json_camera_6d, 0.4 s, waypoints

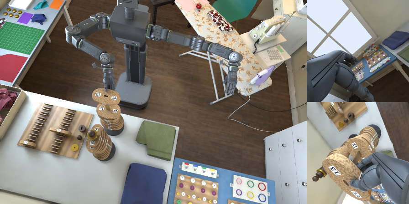R -286 -63 1168, 8 90 -42, -11 43 90, 17, tips 13 24 105, 18 53 106, 3 53 105, -11 53 102, -24 51 91. L 484 -99 1282, -12 67 73, 10 -73 68, 81, tips 13 10 103, 18 -89 104, 3 -90 105, -11 -90 102, -24 -88 86. Base. Camera 1569, 8 -42 -90
{"right": {"position": [-0.286, -0.063, 1.168], "rotation": [-0.990, 0.022, -0.137, -0.114, 0.426, 0.897], "gripper": 0.017, "thumb": [0.013, 0.024, 0.105], "index": [0.018, 0.053, 0.106], "middle": [0.003, 0.053, 0.105], "ring": [-0.011, 0.053, 0.102], "little": [-0.024, 0.051, 0.091]}, "left": {"position": [0.484, -0.099, 1.282], "rotation": [-0.988, -0.152, -0.020, 0.099, -0.728, 0.679], "gripper": 0.081, "thumb": [0.013, 0.010, 0.103], "index": [0.018, -0.089, 0.104], "middle": [0.003, -0.090, 0.105], "ring": [-0.011, -0.090, 0.102], "little": [-0.024, -0.088, 0.086]}, "base": [0.000, 0.000, 0.000]}

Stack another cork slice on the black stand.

{"right": {"position": [-0.291, -0.041, 1.168], "rotation": [-0.990, 0.021, -0.140, -0.118, 0.432, 0.894], "gripper": 0.002, "thumb": [0.013, 0.046, 0.097], "index": [0.017, 0.039, 0.101], "middle": [0.004, 0.048, 0.103], "ring": [-0.010, 0.049, 0.101], "little": [-0.023, 0.051, 0.091]}, "left": {"position": [0.484, -0.100, 1.281], "rotation": [-0.988, -0.156, -0.017, 0.104, -0.732, 0.674], "gripper": 0.081, "thumb": [0.013, 0.010, 0.103], "index": [0.018, -0.089, 0.104], "middle": [0.003, -0.090, 0.105], "ring": [-0.011, -0.090, 0.102], "little": [-0.024, -0.088, 0.086]}, "base": [-0.001, 0.001, 0.000]}
